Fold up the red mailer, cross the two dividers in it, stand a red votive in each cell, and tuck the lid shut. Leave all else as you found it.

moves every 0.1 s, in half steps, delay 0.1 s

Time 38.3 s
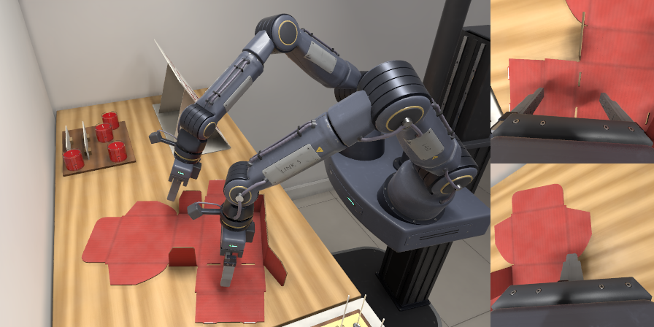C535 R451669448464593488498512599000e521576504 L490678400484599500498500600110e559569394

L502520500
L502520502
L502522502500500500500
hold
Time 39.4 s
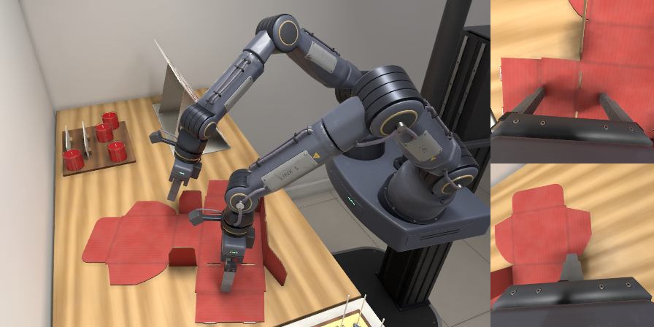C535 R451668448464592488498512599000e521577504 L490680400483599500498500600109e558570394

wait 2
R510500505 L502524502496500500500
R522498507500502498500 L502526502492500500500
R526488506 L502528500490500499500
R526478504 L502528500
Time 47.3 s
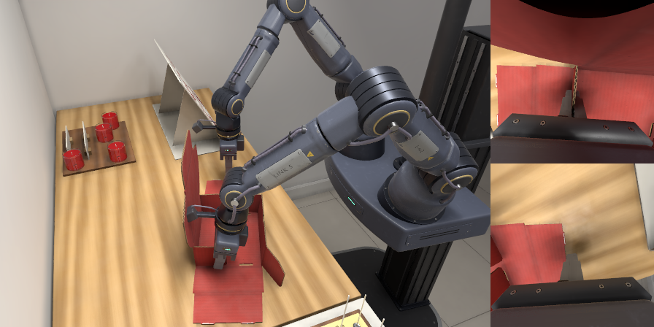C535 R488677488500600500497500600000e528564528 L485680402479598500498500600002e556571396

hold
hold
hold
R502510496
R502518492
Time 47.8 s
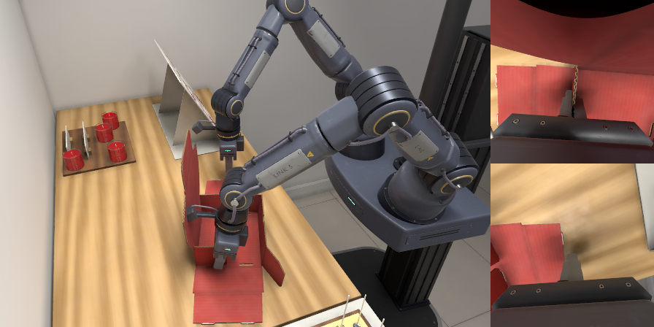C535 R488677488500600500497500600000e528564528 L485680402479598499498500600002e556571396

R500520494
R500514494
R501508488
R501498482498500502500
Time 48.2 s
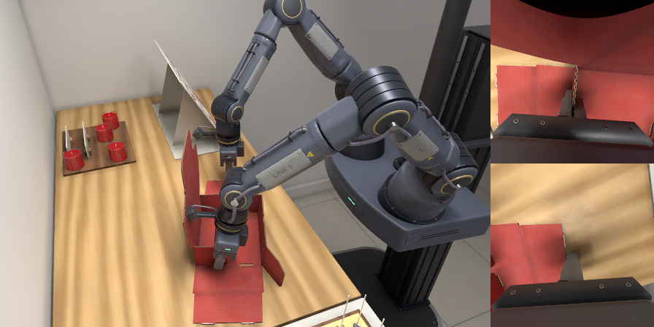C535 R488681486500600500497500600000e526566525 L485680402479598499498500600002e556571396

R501484482484500501500
R501470482468500500500
R499462478460500500500
R497462476464498500500e508504573
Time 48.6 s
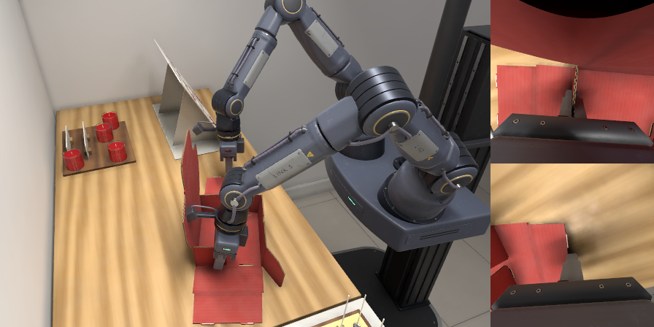C535 R488676485501598483498517598000e527565536 L485680402479598499498500600002e556571396

R497474480476498501500
hold
hold
hold
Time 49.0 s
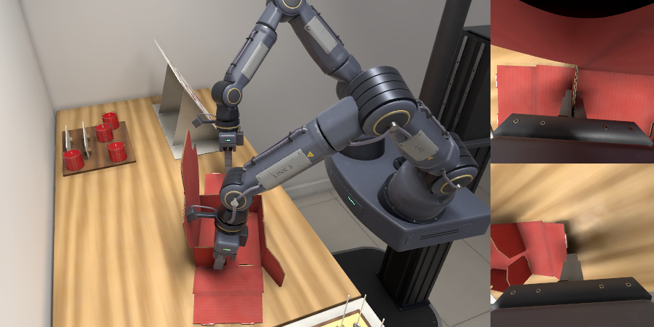C535 R488673483501596474497526596000e528565542 L485680402479598499498500600002e556571396

R500494474482500501500
R496490462468500502500
R497498456473502508500
R499512454487506513510
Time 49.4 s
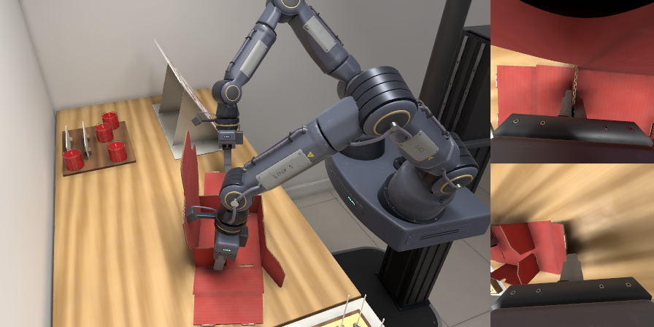C535 R487672478499592460497540592000e527568546 L485680401479598499497500600002e556571396

R500516460493508516500
R498514470497508518526
R497494478499510522500
R497476480501510524540
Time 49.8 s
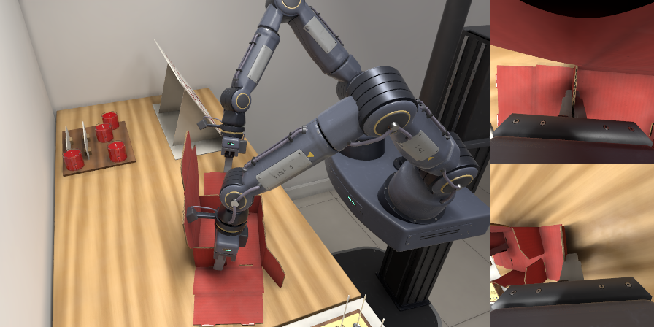C535 R486673473484589458498542591013e529564541 L485680401479598499497500600002e556571396

R498456470498512528530
R496450466500514530525
R496456460500512528500
R495466454501510524500
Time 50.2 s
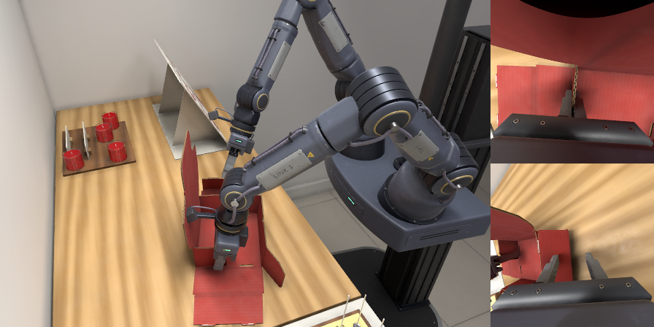C535 R486664466463584461497541591052e541554524 L485680401479598499497500600002e556571396

R495476450503510524503
R495486446507510524500
R493490442509510523500
R493494444507506514500
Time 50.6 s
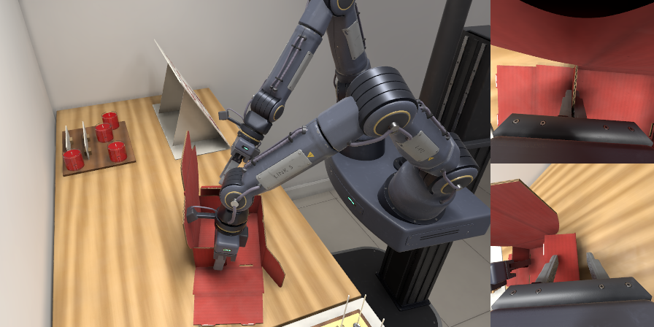C535 R484660454446577467497537593055e557552496 L485680401479598499497500600002e556571396

R493500447510500507497
R491508453518500501500
R492514459524500501490
R497522476528500502500
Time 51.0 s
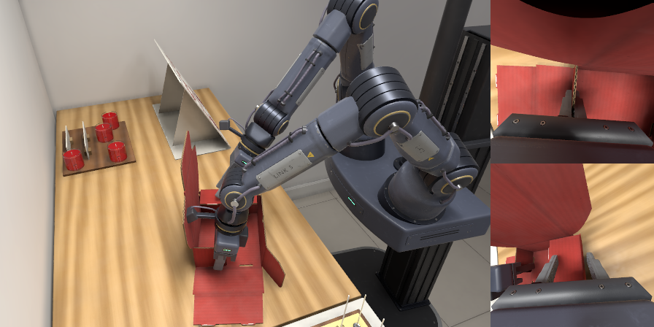C535 R483662444443579477497526597048e563558482 L485680401479598499497500600002e556571396

R500528494528500502489
R502530504522500501500e506528460
R502528504518500501490e502524470
R500526508518500499500e502524472
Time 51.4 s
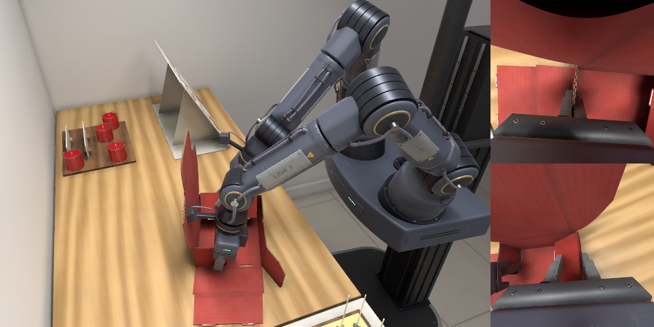C535 R483667444442581492497507600029e566564473 L485680401479598499497500600002e556571396

R502522504516500499490e503522476
R501522510508500498490e499516486
R501524510502498498490e494512492
R501526514500500498490e492510492
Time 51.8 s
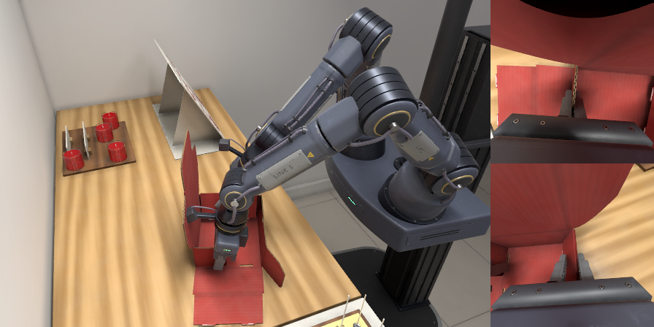C535 R483670445442581498497500600018e567566470 L485680401479598499497500600002e556571396

R499526514500500498491e490510493
R499530512e488514491
R499534510e487516489
R499542510e485522485
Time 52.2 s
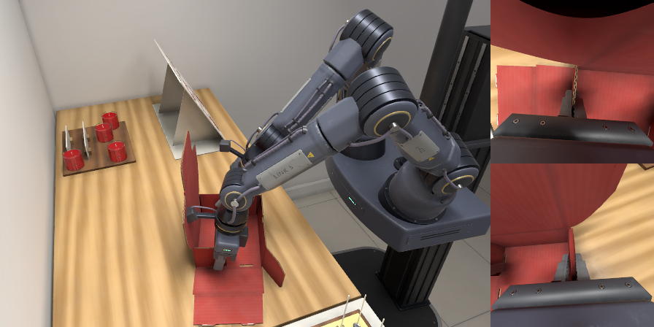C535 R483671446441581497496501600013e567567468 L485680401479598499497500600002e556571396

R499546510e485524483
R502546508e485526483
R502542508500500496503e485522487
R500534506500500498497e487518489
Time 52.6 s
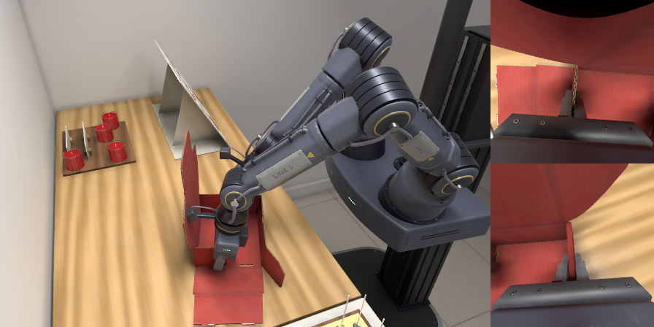C535 R483676446442581498497500600011e566571466 L485680401479598499497500600002e556571396

R500534508e489518487
R500532506e493520486
R498528508502500502486e503524480
R498526508e510526475
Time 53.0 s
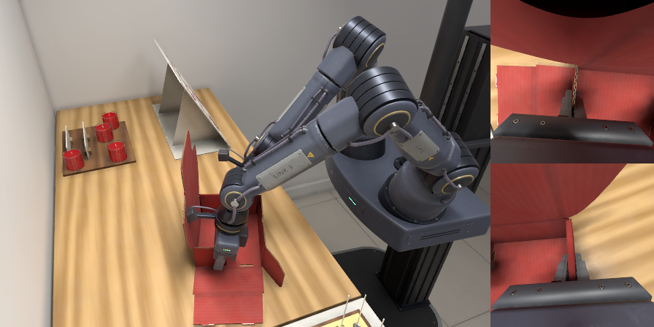C535 R483677446444583498497500600009e563570467 L485680401479598499497500600002e556571396

Re510526475
hold
R498528506
hold
hold
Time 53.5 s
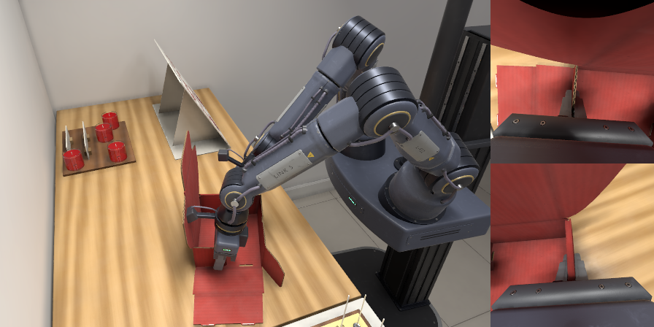C535 R483677446444583498497500600009e563570468 L485680401479598499497500600002e556571396

R498518506 L504522506500502500516
R498512506 L504516506500502500508
R498510506 L504492506
L504462506500502500518
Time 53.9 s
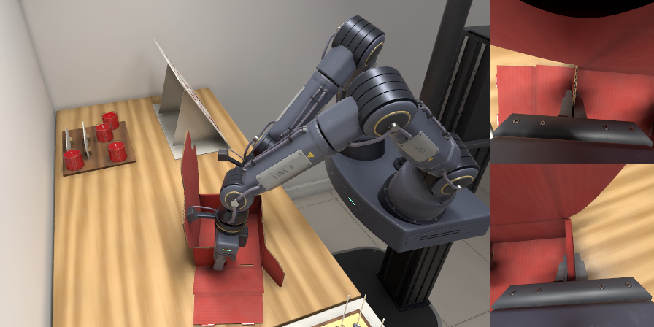C535 R483677446445583498496500600009e563570468 L485679401480598499497500600002e556571396

L502432506e530474494
L504424506502500502505
R494510508500496506500 L515428513501496510500
R489510509500492506500 L528426528499492520493
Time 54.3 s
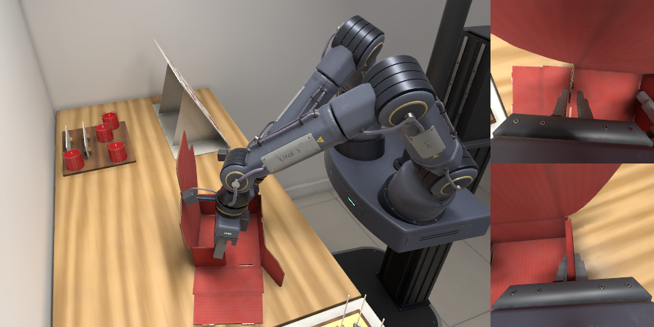C535 R483677446445583497496500600009e563569468 L486664403476597499497500600016e565563396

R487510511500488506500 L530426536498488526500
R487510513500486506500 L520434535498486528497
R485510515502484506500 L494450528496484528500
R483508515502482506500 L469468520496484528495
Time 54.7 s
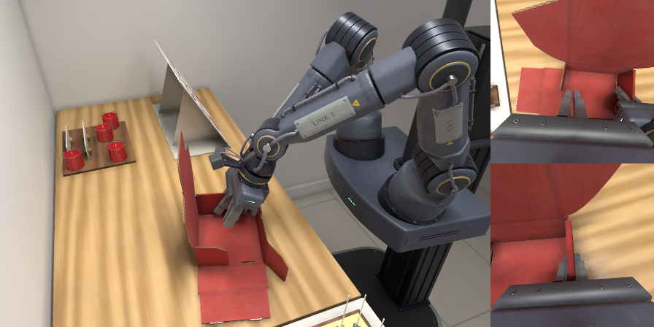C535 R480677448445583492486500599009e558568472 L490650410457590494486500599005e578552403

R481508513500482506500 L449488509496482526500
R481508513498482506500 L448502501495482520500
R481508513500480506500 L472502502497482512500
R483510511500478506500 L498500508498480506500
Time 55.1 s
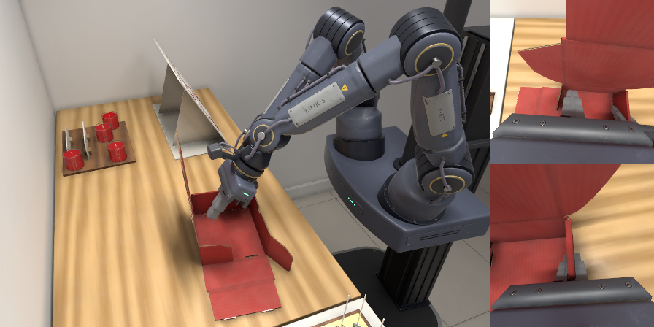C535 R477677449447583485473500596009e552566477 L480649411445582485473500596000e573551413

R485508511498480506500 L512498509498480502500
R483510511498480506500 L513500511500480500500
R483510509498480506500 L513502511500482500500
R483510509498480506500 L513500511500482500500
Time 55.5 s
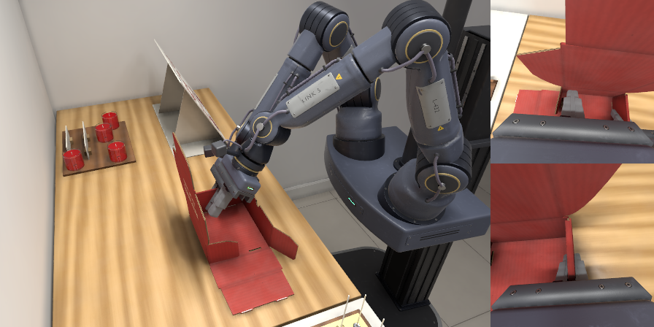C535 R474677450449583477460500591009e544565485 L483649412448582477459500591000e573550421

R483510509498480506500 L513498511500482500500
R486510507498482506500 L511500511500484498500
R486510507498482506500 L509500511500486500500
R488510507498484506500 L510498509498486500500
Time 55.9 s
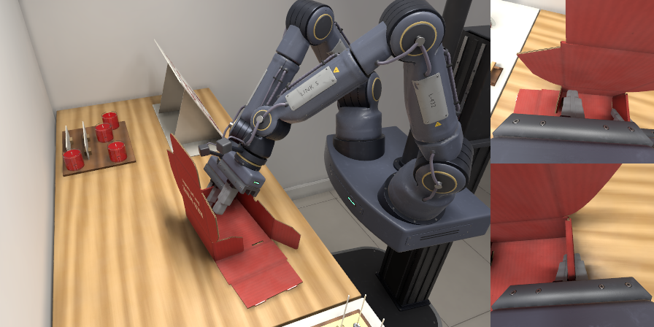C535 R472677451453583471448500585009e537565494 L485649415451582470448499585000e573550427

R490510507498486506500 L510498509498488500500
R490510505498488506500 L504500506500490500500
L487502489
L468506472
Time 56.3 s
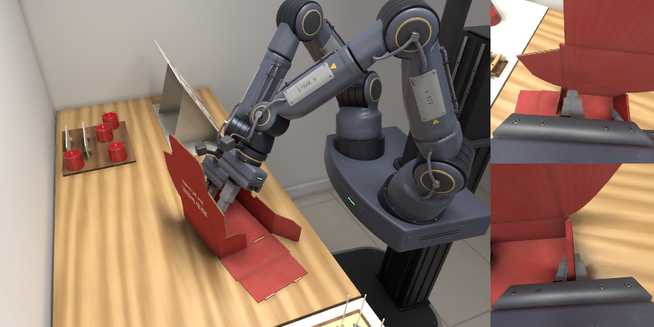C535 R470677451455583468442500582009e533566499 L485649415453582467442500581000e572550429

L456518463
L452530465
L458544471
L471548478
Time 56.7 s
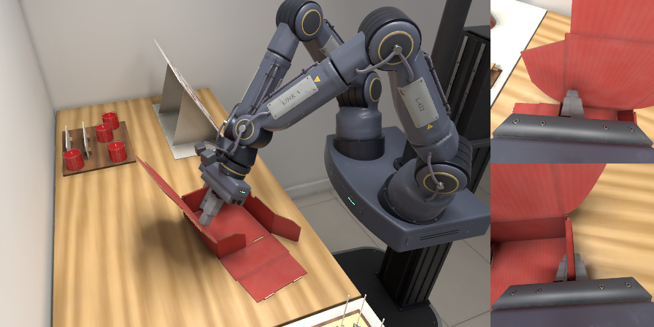C535 R470677451455583469443500582009e533566499 L475655407454582467442500581000e562556427

L496514496
L521472513
L539452526
L550456533502500498500
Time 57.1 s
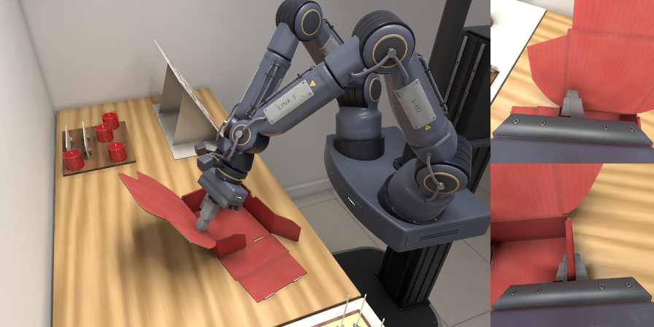C535 R470677451455583469442500582009e533566499 L478652409453582467442500581000e565554427

L572472534507500488500
L592488532513500479500
L602498532520500473500
L602504536520500471500
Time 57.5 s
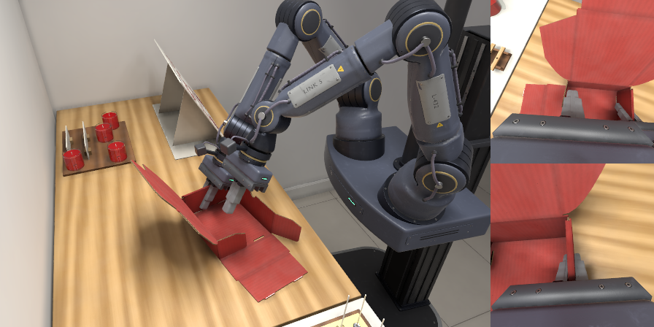C535 R470678451455583468442500582009e533566499 L496649416464590475442500581000e578548421

L604512542520500471500
L601522546520500471500
L597530550520500471500
L591534554520500471500
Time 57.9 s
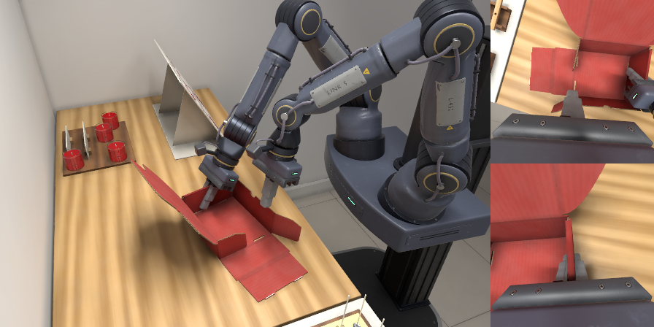C535 R470677451455583468442500582009e533566500 L517653426484598488442500581000e585546416

L587534551520500473500
L573530544517500477500
L544518527509500485500
hold
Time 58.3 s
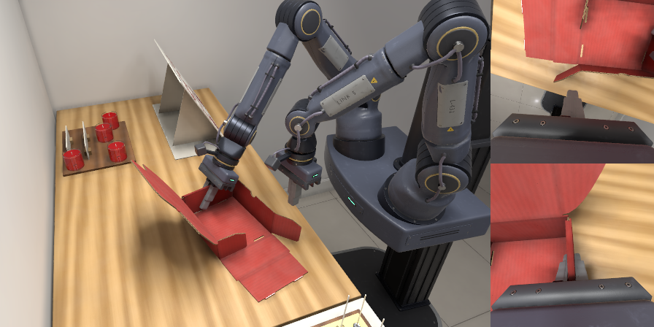C535 R470677451455583468442500581009e533566500 L532659434500600499442500581000e585546414

hold
hold
L500522498502500500500
L500546492
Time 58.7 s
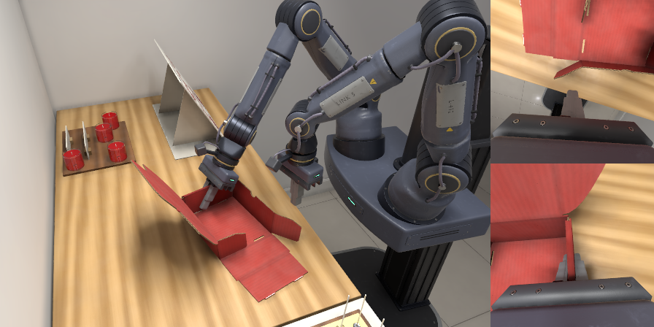C535 R470678451455583468442500581009e533566500 L532661434500600500442500581000e583547414

L499554490
L499552488
L494542470
L487530451
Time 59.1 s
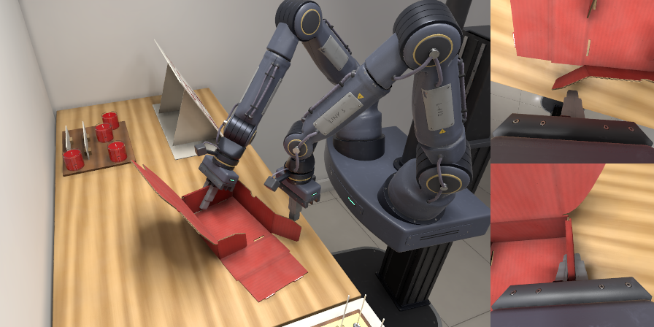C535 R470678451455583468442500581009e533566500 L531672430501600500442500581000e574551414

L473514442
L463504446e482516465
L452500461e477518475
L445500479
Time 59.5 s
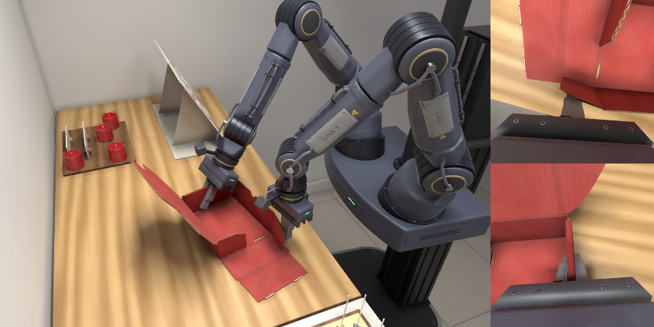C535 R470677451455583468442500582009e533566499 L523674419500600501442500581000e570554408

L440500496
L439498512
L444498527
L458498538
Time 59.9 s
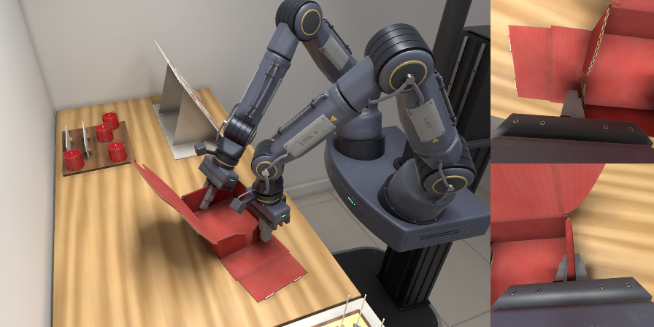C535 R470677451455583469442500582009e533566499 L510674420501600501442500581000e563559410

L473498544
L483498549
L495500548
L505500544
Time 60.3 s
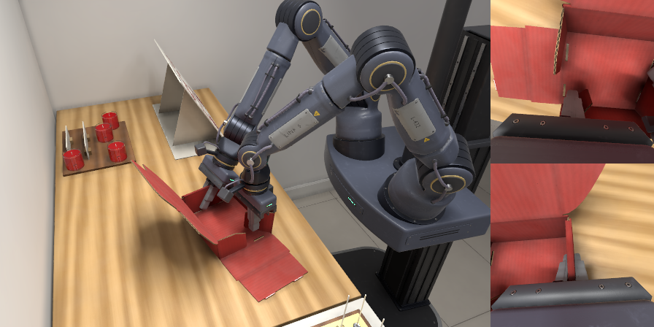C535 R470677451455583468442500581009e533566499 L506674430500600500442500581000e559560416

L512498533
L511494521
L498476492
L490456465
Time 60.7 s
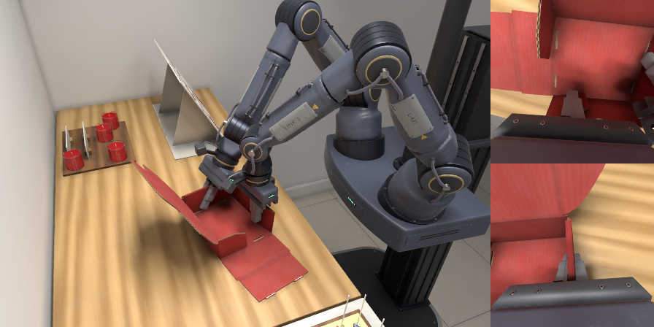C535 R470677451455583468442500581009e533566499 L507672434500600500442500581000e560559418

L495438448
L507436442
L522452427
L533474412
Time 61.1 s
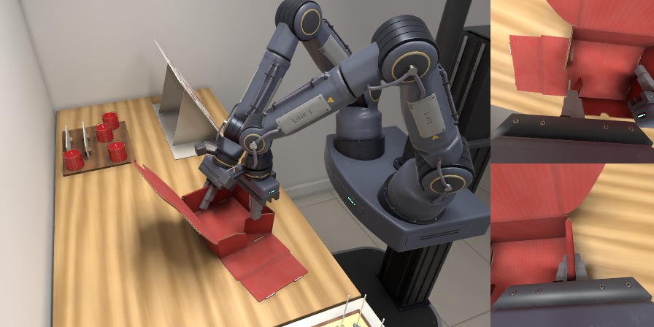C535 R470677451455583468442500581009e533566499 L508660420500600501442499581000e570554410

L538494406
L540508408
L537526412
L537540414
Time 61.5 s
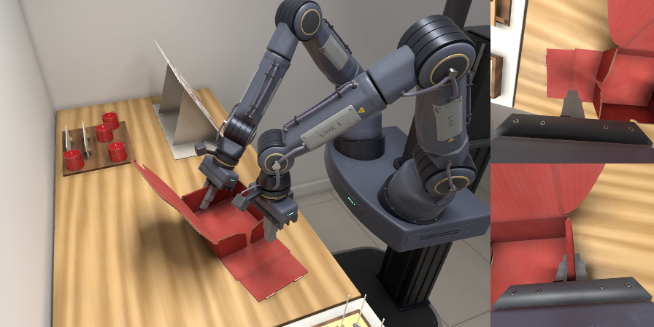C535 R470677451455583468442500581009e533566499 L516662400500600501442499581000e577553402

L537548416
L536552428
L529554458
L523550485
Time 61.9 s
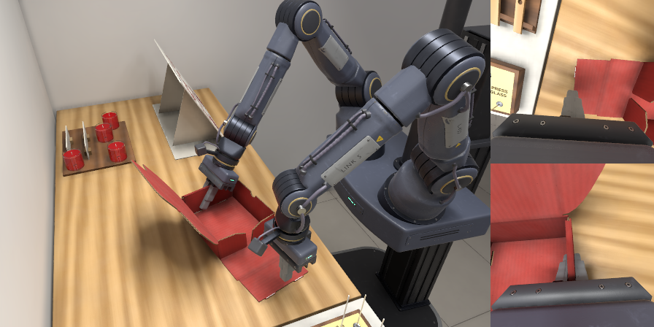C535 R470677451455583468442500581009e533566499 L524673385500600501442499581000e576557395

L514530499
L504508500
hold
hold
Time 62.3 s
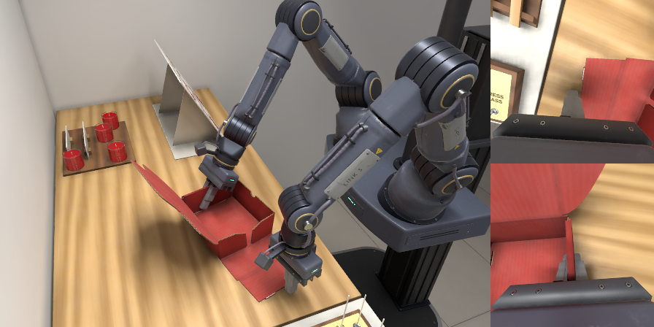C535 R470677451455583468442500581009e533566499 L526678384500600501442500581000e574558394

L494504506
L490512507500502500500
L492516506
L496514506
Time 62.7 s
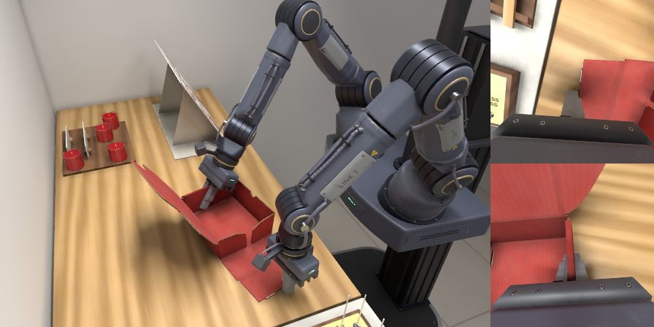C535 R470677451455583468442500581009e533566499 L524680385500600501443500582000e571560394

L493506512
L489498517500500502500
L489486517512500509500
R498510502496498504500 L491470515525500518500
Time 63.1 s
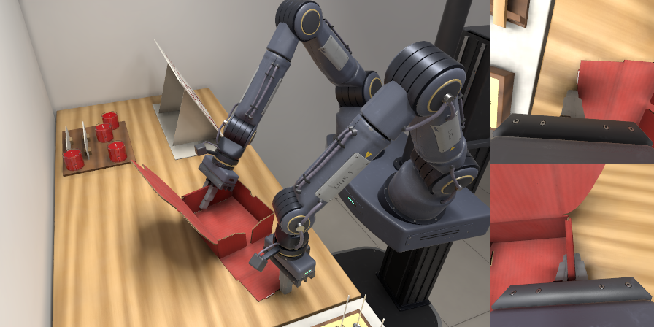C535 R470677452455583468442499581009e533566500 L523680387498600503442496582000e572560393

L489462515531500522500
R502510496 L487462517531500522500
L487474515519502515500
hold
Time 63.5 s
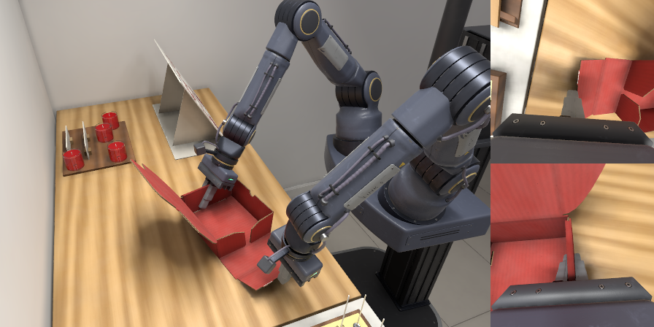C535 R470677452455583468442499582009e532566500 L521673388485596522445474579000e582559385

L494498508502500502500
hold
L496498508504500504500
L489492517513500511500
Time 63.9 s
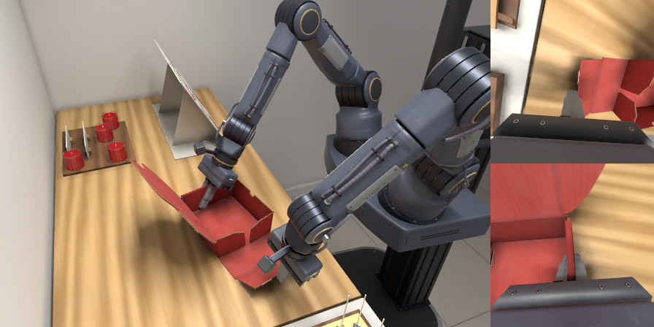C535 R469677452455583469442499582009e533566500 L521673389485596523445472579000e582559385

L478488527523500517500
L472498532517498521500
L472512534503494518510
L478516531495492516500
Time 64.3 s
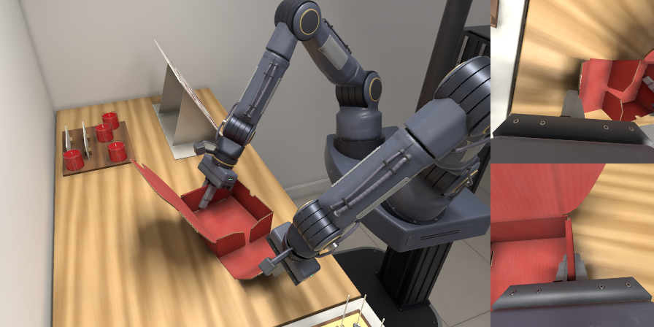C535 R469677452455583469442499582009e532566500 L516673393472591531448459575000e585561381

L480512527491492515526
L487492519489490517500
L487474517487490519540
L481456523485488523528
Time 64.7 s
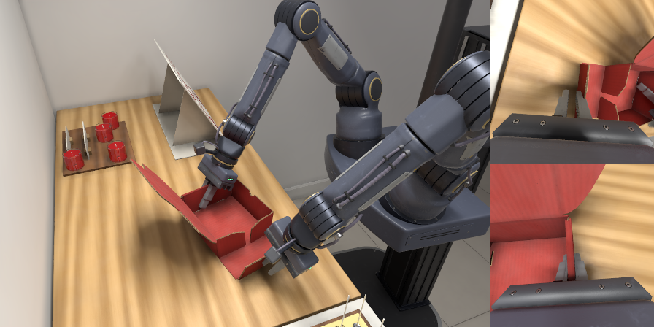C535 R469677452455583469442499582009e532566500 L513671396459589521447458574029e587558384

L476450525482488525524
L474458531483488523500
L470466534483488519500
L468474538485490517500
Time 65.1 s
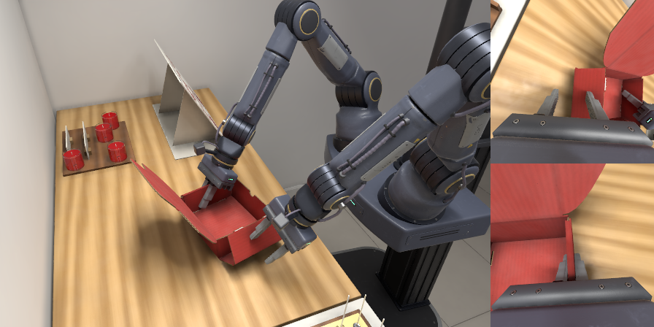C535 R469677452455583469442499582009e532566500 L507662402444583506447459575053e587551397

L466484540483492517500
L464494540481490515500
L464496540483492509503
L464500538488498499500
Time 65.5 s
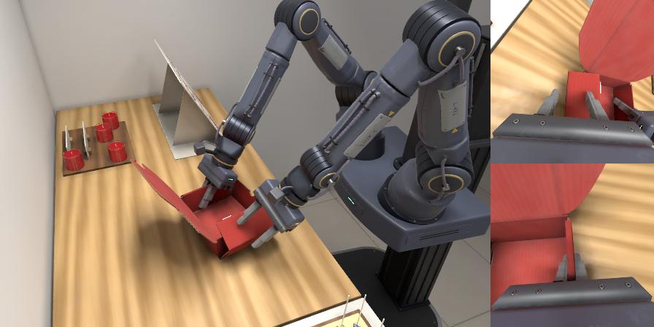C535 R469677452455583468442499581009e532566500 L500660411436577492446463576053e578548416

L466506536488500491500
L468512534483500487489
L478518525477500487500
L491526510477500487481
